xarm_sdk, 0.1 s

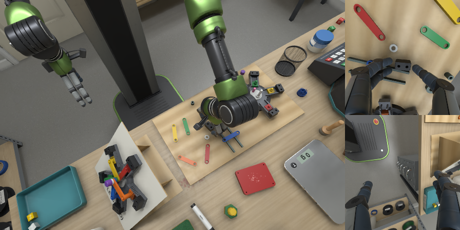R 192 -221 164, 29 0 -96, 96 0 29, 126, tips 0 -75 146, 12 74 147, -12 74 147. L 501 119 37, 2 0 -100, -99 -17 -2, 42, tips 0 30 145, 12 -29 146, -12 -29 146. Base. Camera 685 -86 697, -40 15 -90, 50 86 -8
right.set_servo_cartesian([191.6, -221.3, 163.5, 162.9, -0.1, 89.9])
right.set_gripper_position(850)
right.move_thumb(0.0, -74.9, 145.6)
right.move_index(11.5, 73.7, 146.7)
right.move_middle(-11.5, 73.7, 146.7)
left.set_servo_cartesian([501.0, 119.2, 37.2, -179.1, 0.0, -80.1])
left.set_gripper_position(281)
left.move_thumb(0.0, 29.6, 145.1)
left.move_index(11.5, -29.1, 146.3)
left.move_middle(-11.5, -29.4, 146.3)
base.move(0.0, 0.0, 0.0)

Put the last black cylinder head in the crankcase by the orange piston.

right.set_servo_cartesian([191.4, -221.2, 163.6, 162.9, 0.0, 90.0])
right.move_index(11.5, 73.6, 146.8)
right.move_middle(-11.5, 73.6, 146.8)
left.set_servo_cartesian([500.8, 119.4, 33.2, -179.0, -0.1, -80.1])
left.set_gripper_position(279)
left.move_thumb(0.0, 29.7, 145.1)
left.move_index(11.5, -29.3, 146.3)
left.move_middle(-11.5, -29.4, 146.0)
base.move(-0.1, 0.2, 0.0)
